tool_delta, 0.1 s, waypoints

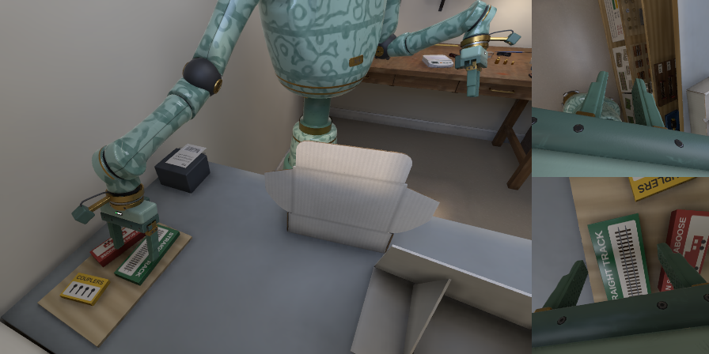R -311 500 366, -9 96 -26, -94 0 35, 88. L 609 348 789, 3 85 -52, -71 -34 -62, 32. Base. Camera 559, -2 64 77, 100 4 0

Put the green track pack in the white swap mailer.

R492498524500500499500 L500499500500500500501
